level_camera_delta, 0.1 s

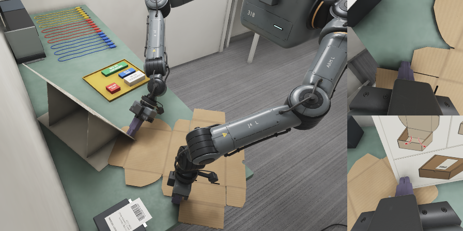R -145 758 668, -48 65 -59, -77 2 64, 0. L 33 786 401, -17 98 -11, 15 13 98, 0. Base. Camera 1622, 2 70 71, 100 -3 0

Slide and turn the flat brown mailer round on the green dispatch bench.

R499501499500500500505 L500500500500500500501 B500500500
